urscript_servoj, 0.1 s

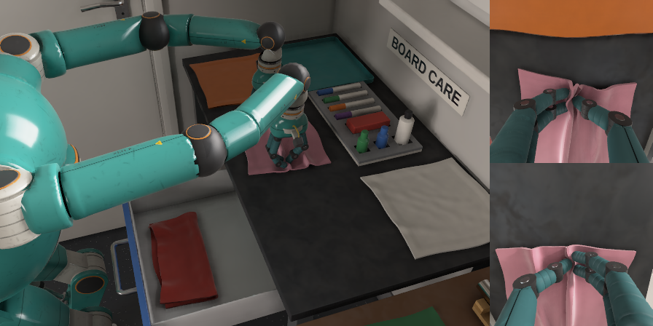R joints 119 24 -77 39 93 -89 -138, 655 -20 818, -2 0 -100, -100 3 2, 0, tips 0 -8 142, 12 8 144, -12 9 145. L joints 110 42 -68 50 -94 92 30, 674 173 818, -1 0 -100, 100 -3 -1, 3, tips 0 10 142, 12 -11 145, -12 -10 144. Torso joints 356. Base. Camera 305 -833 1622, 21 70 -68, 96 -29 -1
servoj([2.0715, 0.4102, -1.3496, 0.6777, 1.6192, -1.5578, -2.4028]) # right
rq_move(255) # right
set_thumb([0.000, -0.008, 0.142]) # right
set_index([0.012, 0.008, 0.144]) # right
set_middle([-0.012, 0.009, 0.145]) # right
servoj([1.9266, 0.7359, -1.1834, 0.8812, -1.6460, 1.6138, 0.5286]) # left
rq_move(248) # left
set_thumb([0.000, 0.010, 0.142]) # left
set_index([0.012, -0.011, 0.145]) # left
set_middle([-0.012, -0.010, 0.144]) # left
set_torso([0.356])
set_base([0.000, 0.000, 0.0000])

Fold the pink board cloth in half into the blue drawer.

servoj([2.0763, 0.4103, -1.3474, 0.6740, 1.6186, -1.5625, -2.4043]) # right
set_thumb([0.000, 0.006, 0.134]) # right
set_index([0.012, -0.004, 0.139]) # right
set_middle([-0.012, -0.005, 0.139]) # right
servoj([1.9312, 0.7382, -1.1823, 0.8834, -1.6443, 1.6192, 0.5304]) # left
rq_move(255) # left
set_thumb([0.000, -0.006, 0.134]) # left
set_index([0.012, 0.003, 0.139]) # left
set_middle([-0.012, 0.003, 0.139]) # left
